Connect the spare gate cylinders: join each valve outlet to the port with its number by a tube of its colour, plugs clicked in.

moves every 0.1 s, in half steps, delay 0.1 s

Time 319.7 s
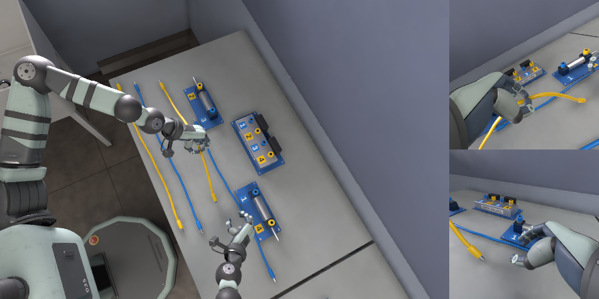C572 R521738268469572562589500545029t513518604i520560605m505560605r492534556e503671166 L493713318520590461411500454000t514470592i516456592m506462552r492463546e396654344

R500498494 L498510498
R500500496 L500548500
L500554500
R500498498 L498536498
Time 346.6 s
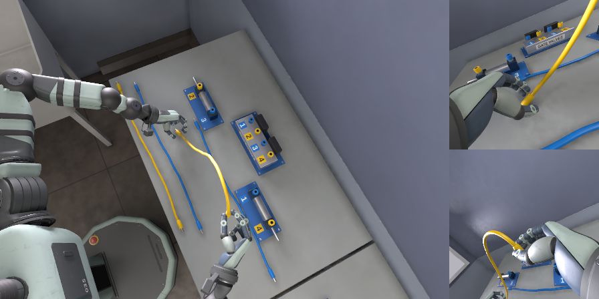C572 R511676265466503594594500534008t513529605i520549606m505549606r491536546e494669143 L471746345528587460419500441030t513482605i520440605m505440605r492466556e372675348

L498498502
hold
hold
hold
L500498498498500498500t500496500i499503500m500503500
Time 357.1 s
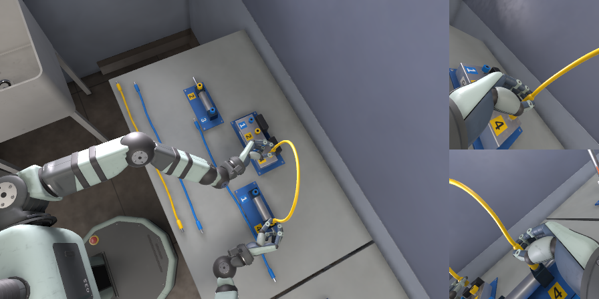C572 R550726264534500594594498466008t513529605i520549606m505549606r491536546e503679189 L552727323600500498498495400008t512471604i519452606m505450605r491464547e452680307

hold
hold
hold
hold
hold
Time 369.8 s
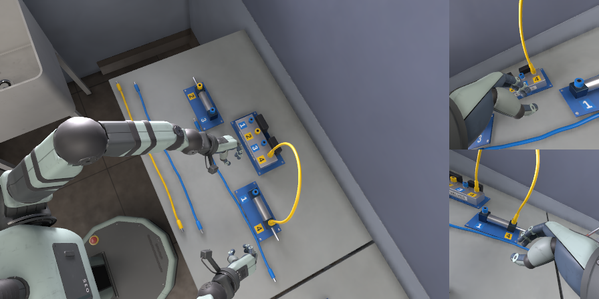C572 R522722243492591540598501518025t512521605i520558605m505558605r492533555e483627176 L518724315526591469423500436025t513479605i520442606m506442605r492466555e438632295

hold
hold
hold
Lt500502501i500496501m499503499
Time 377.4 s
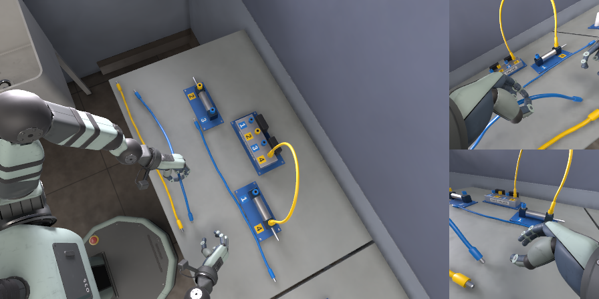C572 R501738253471573562591500542029t512519604i520560605m505560605r492533555e498653166 L477723298518590460409500458000t514470592i516456592m505462552r492464547e417618301

L498498498
hold
hold
hold
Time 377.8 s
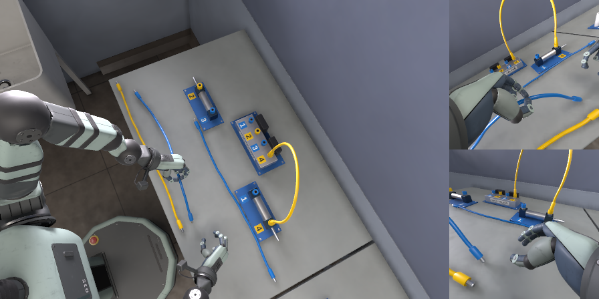C572 R501738253471573562591500542029t512519604i520560605m505560605r492533555e498653166 L477723297519590460409500458000t514470592i516456592m505462552r492464547e417618301

R471504518502508500500
R444510535502514502500
R433514544502516502500
R437514544502516502500
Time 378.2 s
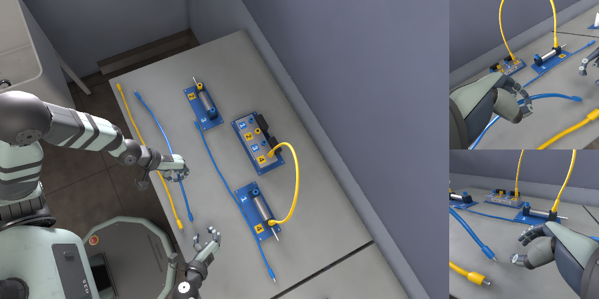C572 R494740258475572565593500536029t512519604i520560605m505560605r492533555e500655172 L477723297519590460409500458000t514470592i516456592m505462552r492464547e417618301

R449514541502512500500
R466514538500506500500
R476514537
R484512531
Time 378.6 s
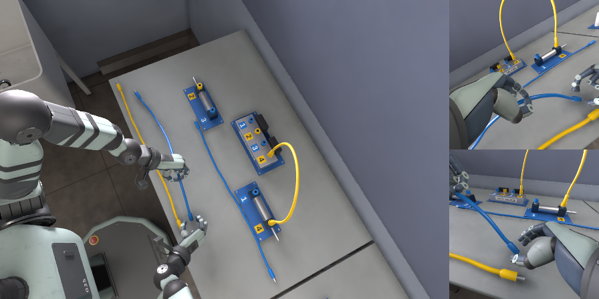C572 R485743267480572566596500529029t512519604i520560605m505560605r492533555e500657190 L477723298519590460409500458000t514470592i516456592m505462552r492464547e417618301

R491508517
hold
hold
hold
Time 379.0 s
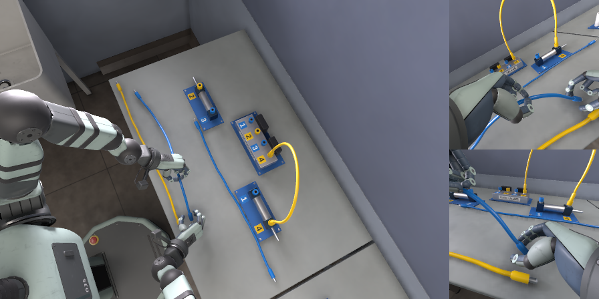C572 R484745270480572566596500529029t512519604i520560605m505560605r492533555e499659196 L477723298519590460409500458000t514470592i516456592m505462552r492464547e417618301

hold
R502494494504500500500
R504490492506498500500
R504492492
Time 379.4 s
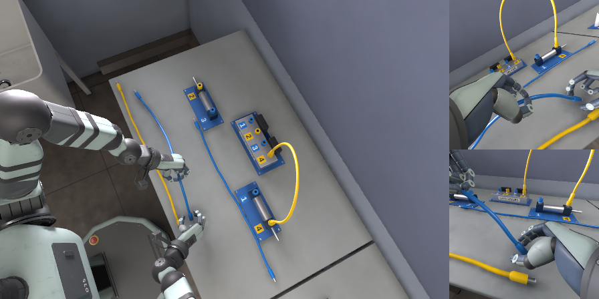C572 R484744270479571567596500530029t512519604i520560605m505560605r492533555e499659195 L477723298519590460409500458000t514470592i516456592m505462552r492464547e417618301

hold
R498498500
hold
hold
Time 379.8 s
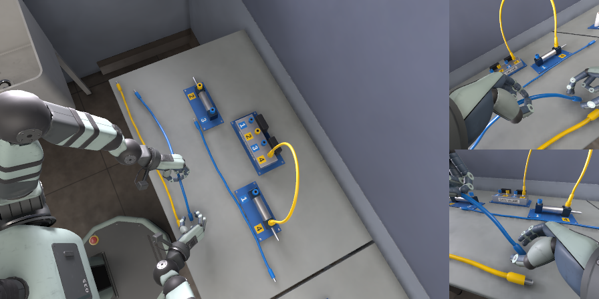C572 R485743269479570568595500530029t512519604i520560605m505560605r492533555e500659193 L477723297519590460409500458000t514470592i516456592m505462552r492464547e417618301

hold
R498500500
R498502502
R498502502500500502500
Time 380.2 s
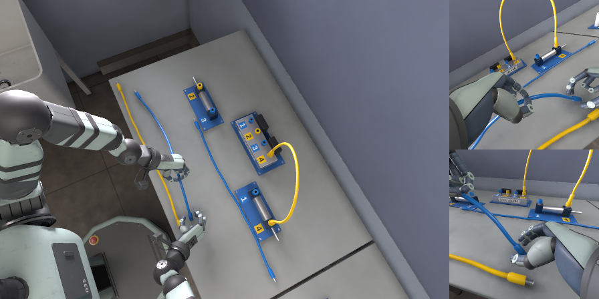C572 R485744269479570568595500530029t512519604i520560605m505560605r492533555e500659193 L477723297519590460409500458000t514470592i516456592m505462552r492464547e417618301

hold
hold
R500500498t500502500i500499500m500499500
Rt500505500i500495500m500496500
Rt500505500
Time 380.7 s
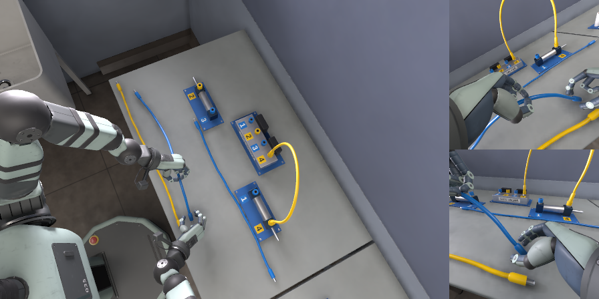C572 R485744270478570568595500530028t512519605i520560605m505560605r492533555e500659193 L477723298519590460409500458000t514470592i516456592m505462552r492464547e417618301

Rt500505500i500495500m500496500
Rt500501500i499500500m500500501
Rt501505499i500498500m500498500
Rt500501500i500499500m500499500
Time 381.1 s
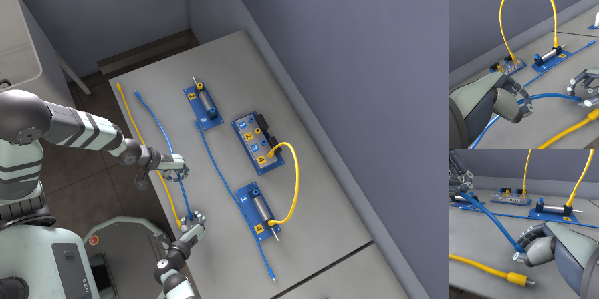C572 R485744270478570568595501530017t513526604i520555605m505556605r492533555e500659193 L477723298519590460409500458000t514470592i516456592m505462552r492464547e417618301

Ri500499500
Ri500499500m500499500
Rt500503500i500496500m500495500
Rt500505500i500495500
Ri500495500m500495500
Rt500499500m500495500
Rt501507498i499497499m500497499
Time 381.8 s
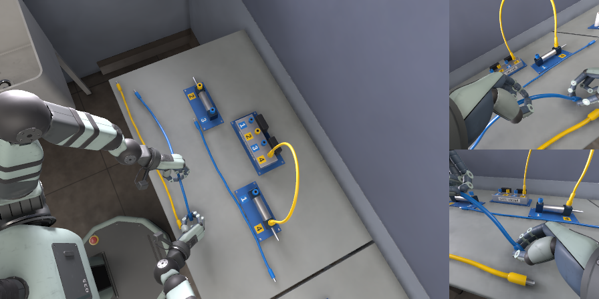C572 R485744270478570568595501530011t513527605i520551606m505551606r492533555e500659193 L477723298519590460409500458000t514470592i516456592m505462552r492464547e417618301

Rt501515495i499494498m500494497r500500498
Rt502522491i498492496m499493495
Rt502520492r500500497
Rt502520492i498490496m499491495
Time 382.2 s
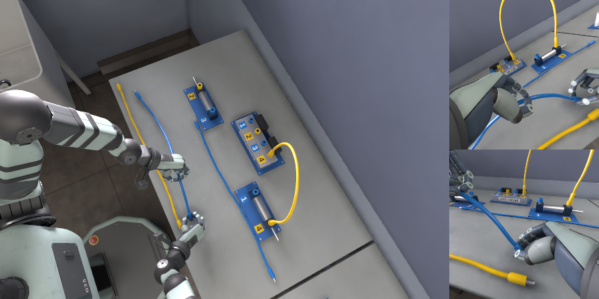C572 R485744270478570568595501530008t513529604i520550605m505550605r492533554e500659193 L477723298519590460409500458000t514470592i516456592m505462552r492464547e417618301

Rt502518493i499489496m500490496r500500498
Rr500500498
hold
Rt502519493r500500498
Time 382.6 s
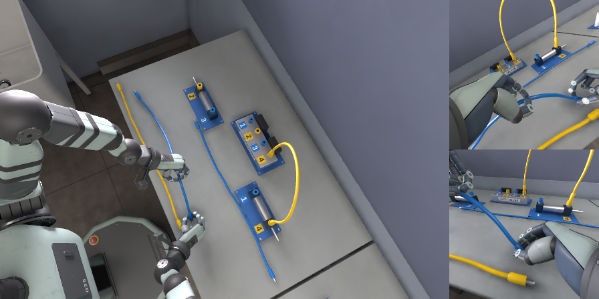C572 R485744270478570568595501530008t513530604i520550605m505550605r492534551e500659193 L477723298519590460409500458000t514470592i516456592m505462552r492464547e417618301

hold
Ri498490497r500501498 Li503512493
Lt502486495i501509498m500501503
Lt501500508i498493511m499502521r500501501
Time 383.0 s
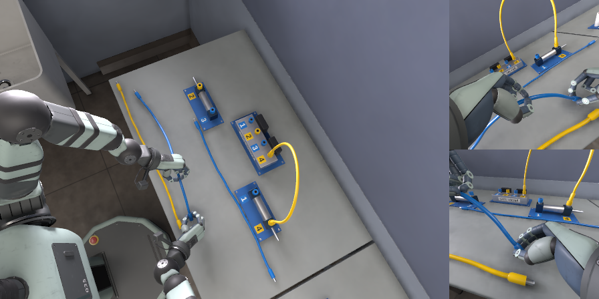C572 R485744270478570568595501530008t513530604i521550605m506550605r492534549e500659193 L477723298519590460409500458000t514470592i516456592m505462552r492464547e417618301

Lt500520513i501468514m499488542r500501504
Rt502520492r500501499 Lt498538511i501460510m499461547r500501505
Lt498537505i504465502m501452533r500500506
Lt499525499i503481498m501459513r500501504
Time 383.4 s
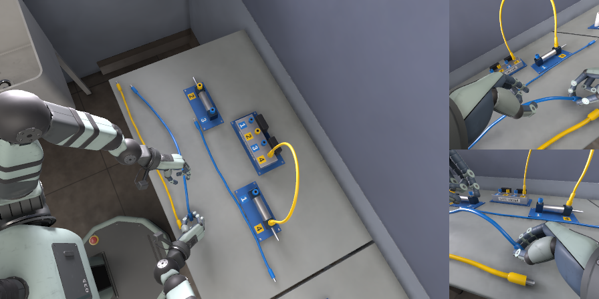C572 R485744270478570568595501530008t513530604i521550606m506550605r492535548e500659193 L477723298519590460409500458031t514485605i517430607m504453593r492465550e417618301

Lt499512497i502492498r500501503
Lm500490499r500501502
hold
hold
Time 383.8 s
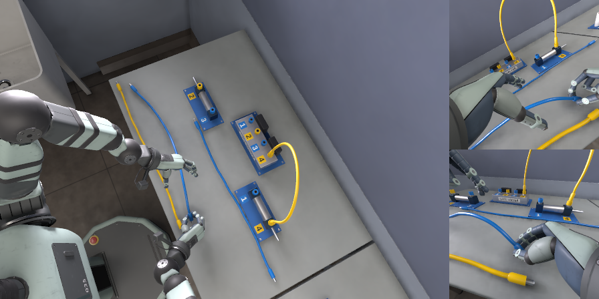C572 R485744270478570568595501530008t513530604i521550606m506550605r492535547e500659193 L477723298519590460409500458081t513509603i520411604m505413606r492466555e417618301

Lt500501500m500499500
hold
R500496498504498500500 L496496502t500492502i500502501m500503501
R500488496510496503500 L494486506t500488501i500506501m500507500
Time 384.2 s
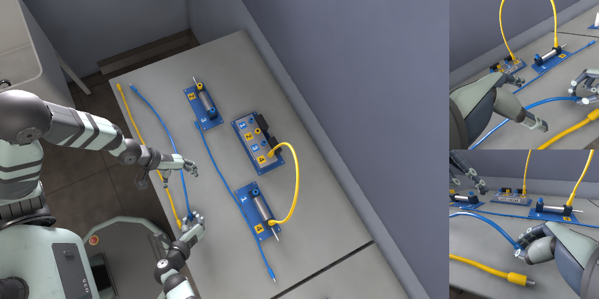C572 R485744270478570568595501530008t513530604i521550606m506550605r492535547e500659193 L477723298519590460409500458081t513511603i520411604m505410605r492466555e417618301

R502472494516496507500e513516453 L491478514t500486501i500509501m500510500
R505442490523494509500e510504434 L484476525498502500500t500489500i500510500m500511500
R505420488527492512500e502486426 L478476539t500490500i500510500m500511500
R505408488525492512500 L473478550498500498500t500489500i500510500m500511500
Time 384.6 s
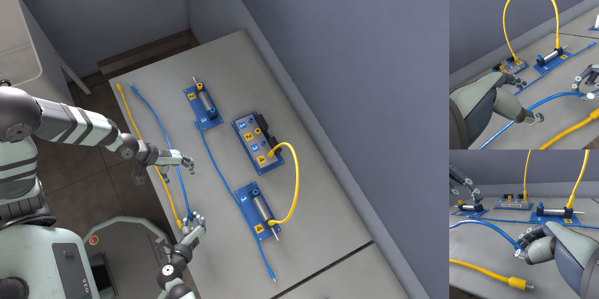C572 R485737269472561575594501534008t513530604i521550606m506550605r492535547e502661184 L475719301518590460409500458064t513497605i520421606m505420605r492466555e413616302

R505406488523492509500 L471482554t500488500i500511500m500511500
R505406488523494509500 L471488556498500500500t500494500i500511500m500512500
R507406486523494509500 L471494556t500497500i500510500m500505500e474508529
R507406486523494509500 L471498556t500497500i500504500m500505500e478512531
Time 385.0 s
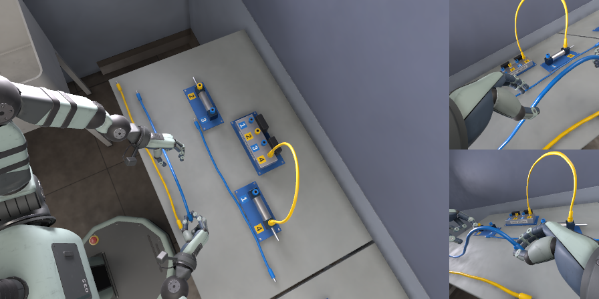C572 R486717267464544582592502539008t513530604i521550606m506550605r492535547e499653169 L470716312519589458409500458039t513485605i520434606m505434605r492466555e403616309

R505406486523492509500 L471504556500502498500t500500499m500501500e478516535
R505406488521492509500 L471510556498502498500t500493499i500503499m500505499r500500499
R505406488521492509500 L470514558t500499500i500502500m500502500r500501500
R505406488523494511500 L471518556t500496500i500503500m500502500
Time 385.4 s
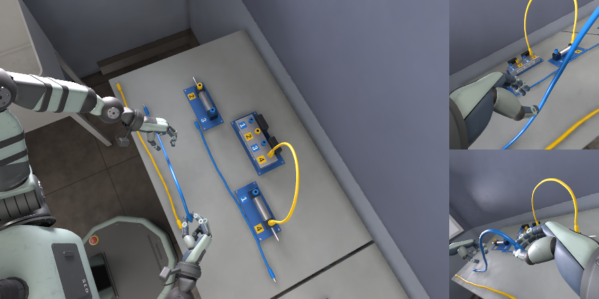C572 R487696265457527586590501544008t513530604i521550606m506550605r492535547e493647156 L464717325519588457409500459032t513483604i520438605m505438605r492466555e398619316

R507408488523494511500 L468522558498500500500t500502500i500499500m500499500r500500501
R505414488523492509500 L466528564t500501500i500499500m501500500
R505428486520494507500 L464534570i500499500
R509466479512498505500 L464544572498500498500
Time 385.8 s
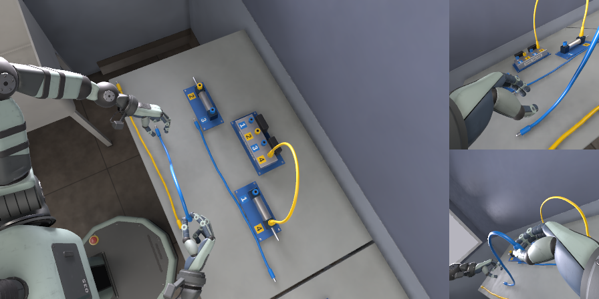C572 R488676262451509587587500549008t513530604i521550606m506550605r492535547e487644147 L457721338519588456409500459029t513481604i520440605m505439605r492466556e394625325

R512502469 L466548566
R514526465 L473546546498500500500m499500500
R512532469 L484536525
R507520480 L493518510
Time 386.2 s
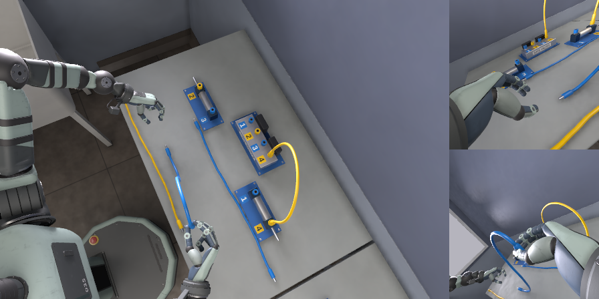C572 R490674257450503587587500550008t513530604i521550606m506550605r492535547e485648140 L450732352520587454409500460030t513482604i520439605m506440605r492466556e391636335

L498504500
hold
hold
hold
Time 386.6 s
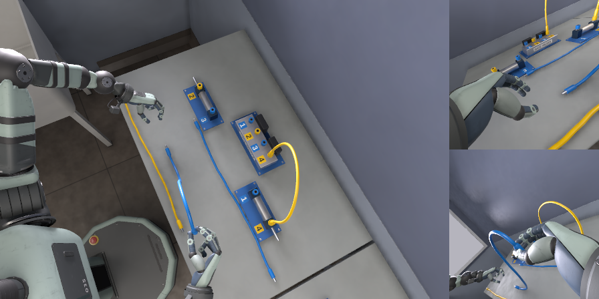C572 R491677255450503587587500550008t513530604i521550606m506550605r492535547e485650139 L450734353520587454409500460030t513482604i520439605m505440605r492466556e391639337

hold
L500498498
L500496498
hold
L500498498
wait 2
R491482514
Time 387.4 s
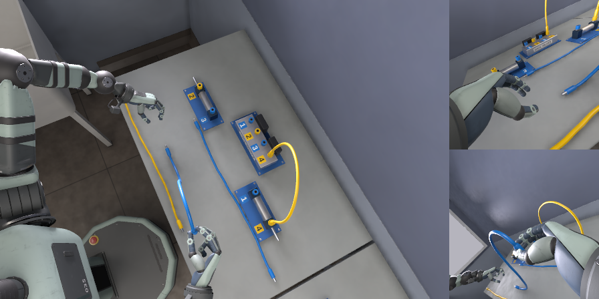C572 R491677255450503587587500550008t513530604i521550606m506550605r492535547e485650139 L450734353520587454409500460030t513482604i520439605m505440605r492466556e391638337

R480458533
R473444546
R473444550
R482462533
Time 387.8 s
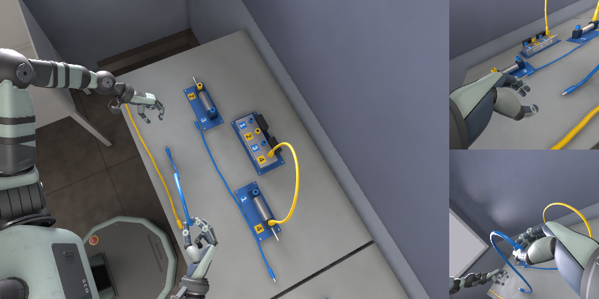C572 R488670261450503587587500550008t513530604i521550606m506550605r492535547e485644144 L450734353520587454409500460030t513482604i520439605m505440605r492466556e391638337

R496488506
R507514480
R514532465
R516538459
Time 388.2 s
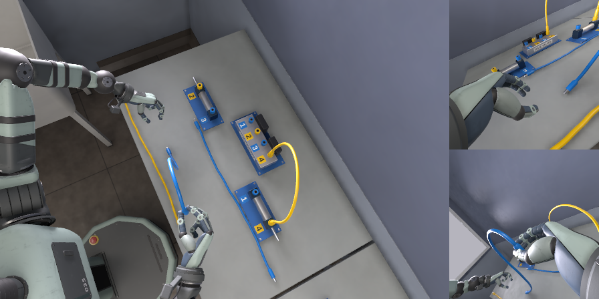C572 R487667264450504587587500550008t513530604i521550606m506550605r492535547e485640147 L450734354520587454409500460030t513482604i520439605m505440605r492466556e391638337

R516538463 L498498498
R510526475
R501510488
R498502496
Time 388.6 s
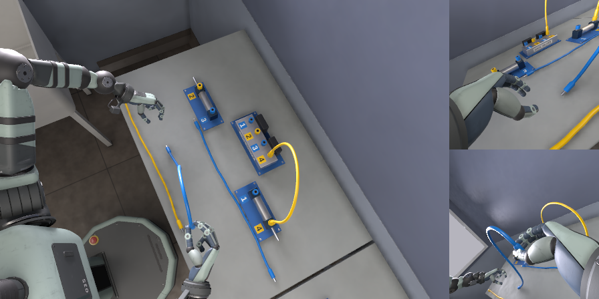C572 R490674257450503587587500550008t513530604i521550606m506550605r492535547e486648141 L450734353520587454409500460030t513482604i520439605m505440605r492466556e391638337

hold
hold
hold
hold
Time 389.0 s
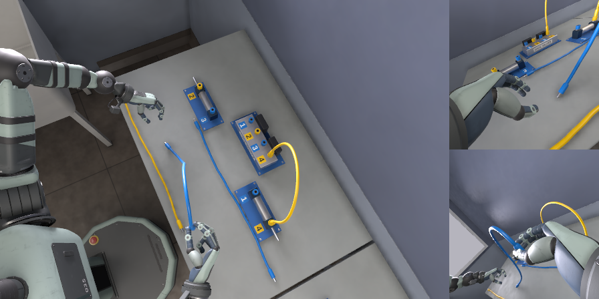C572 R490674257450503587587500550008t513530604i521550606m506550605r492535547e485648141 L450734353520587454409500460030t513482604i520439605m505440605r492466556e391638337

hold
hold
hold
hold
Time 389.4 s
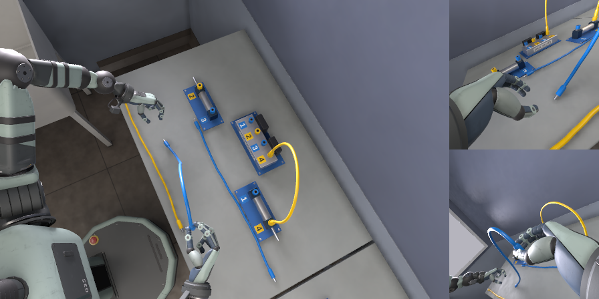C572 R490674257450503587587500550008t513530604i521550606m506550605r492535547e485648141 L450734353520587454409500460030t513482604i520439605m505440605r492466556e391638337

hold
hold
L507506476500488498500
L517514455500474498500
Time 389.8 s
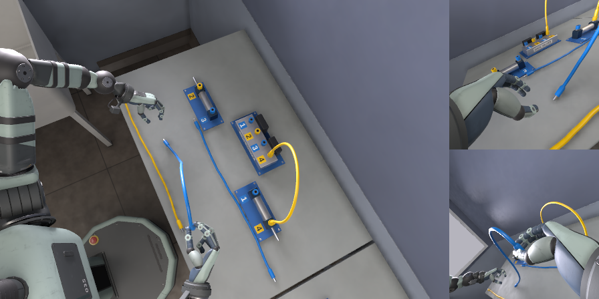C572 R490674257450503587587500550008t513530604i521550606m506550605r492535547e485648141 L450734353520587454409500460030t513482604i520439605m505440605r492466556e391638337

L519516447500468500500
L519516447500468500500
L519518445500466500500
L519520447500468500500
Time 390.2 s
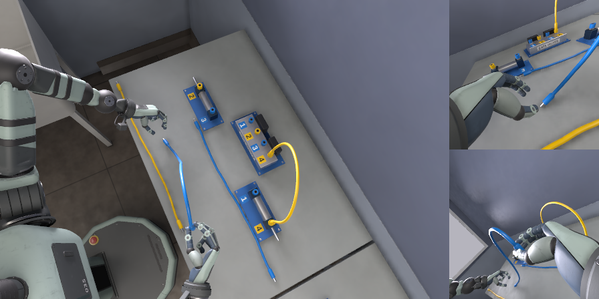C572 R490674257450503587587500550008t513530604i521550606m506550605r492535547e485648141 L454738344530587460419500441030t513482604i520439605m505440605r492466556e394636335

L521522453500474500500
L524524459500482500500
L524524465500490500500
L522522473
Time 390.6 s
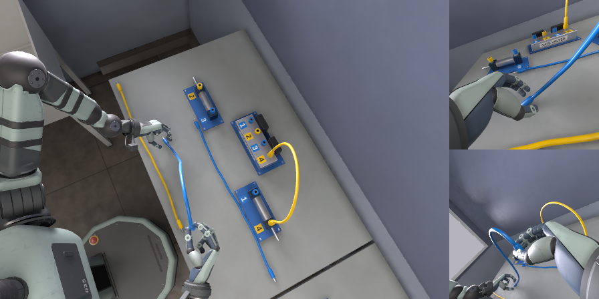C572 R490674257450503587587500550008t513530604i521550606m506550605r492535547e485648141 L460743334537587466432500426030t513482604i520439605m505440605r492466556e401638334

L513512487
hold
hold
hold
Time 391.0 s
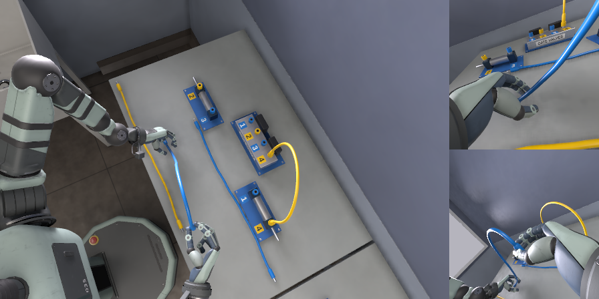C572 R490674257450503587587500550008t513530604i521550606m506550605r492535547e485648141 L463746330537587467433500425030t513482604i520439605m505440605r492466556e406640335

hold
hold
L498500500
hold
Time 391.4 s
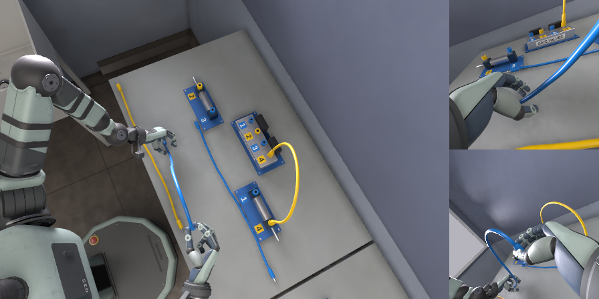C572 R490674257450503587587500550008t513530604i521550606m506550605r492535547e485648141 L463746330537587467433500425030t513482604i520439605m505440605r492466556e406640335

L498500500
hold
hold
L488498505500496498500
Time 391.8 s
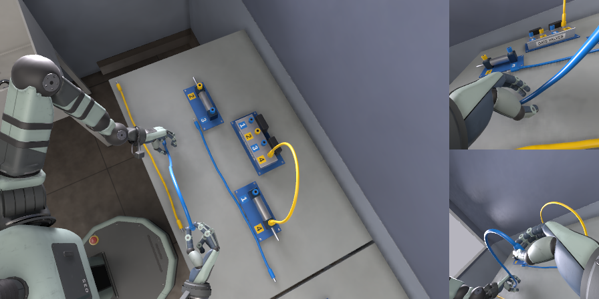C572 R490674257450503587587500550008t513530604i521550606m506550605r492535547e485648141 L463746330537587467433500425030t513482604i520439605m505440605r492466556e406641335

L477498511498492498500
L473498512498490498500
L475500511498490498500
L486500505
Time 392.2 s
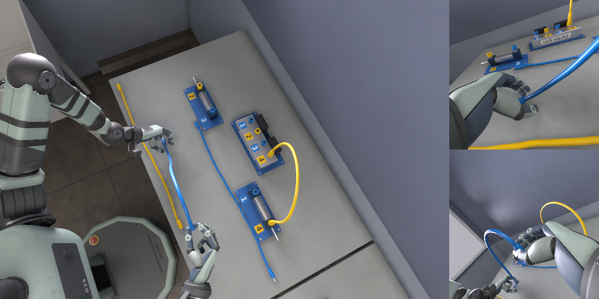C572 R490674257450503587587500550008t513530604i521550606m506550605r492535547e485648141 L459746332540586468437500422030t513482604i520439605m505440605r492466556e402641336

L496498502500498498500
L498498500
hold
hold
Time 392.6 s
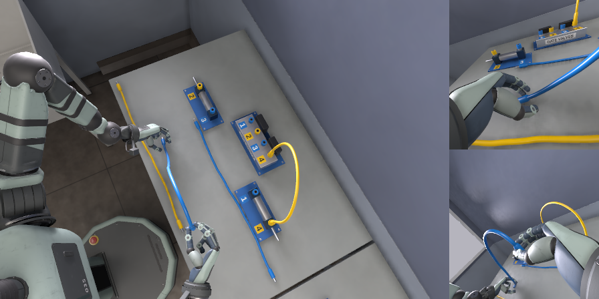C572 R490674257450503587587500550008t513530604i521550606m506550605r492535547e485648141 L458746333542585468439500421030t513482604i520439605m505440605r492466556e400642337

L498498502504512502500
L498498504508526506500
L500496504508532506500
L500496504508532506500
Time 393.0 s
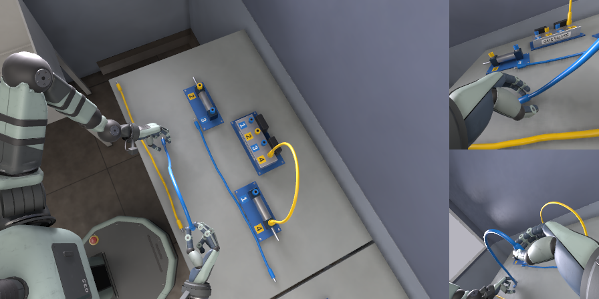C572 R490674257450503587587500550008t513530604i521550606m506550605r492535547e485648141 L457746334537587467432501426030t513482604i520439605m505440605r492466556e400641337

L498496506508532506500
L498496504508532506500
L500496504508532506500
L500498504508530506500
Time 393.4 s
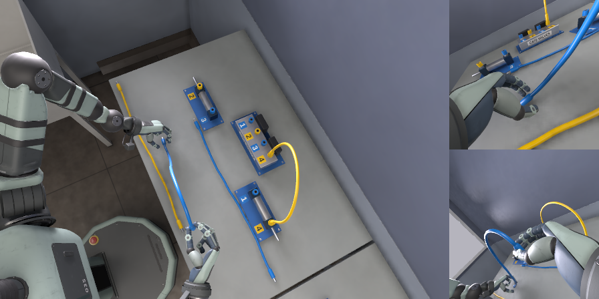C572 R490674257450503587587500550008t513530604i521550606m506550605r492535547e485648141 L457745335524590465417501445030t513482604i520439605m505440605r492466556e401639335

L500498502506518504500
hold
hold
L500502500t500497500i500504500m500503500
